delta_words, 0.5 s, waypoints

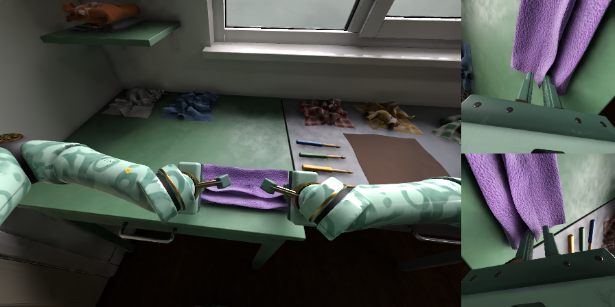R 161 409 224, 3 82 57, 8 -57 81, 19. L -88 408 247, 7 82 56, -6 57 -82, 19. Base. Head 5 48. Camera 1198, 0 74 67, 100 0 0

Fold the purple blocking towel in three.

R left 1 up 5 near 3 tipnear 1 cw 1 open 9 L up 6 near 4 tipnear 1 open 9 B500500500
